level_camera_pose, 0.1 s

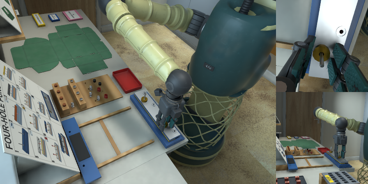R 186 683 520, 1 100 3, 91 -2 41, 35. Base. Camera 756, 8 70 71, 99 -11 0
R547671380501600503591498541035 B500500500

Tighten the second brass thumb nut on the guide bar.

R547671380501600502597498526018
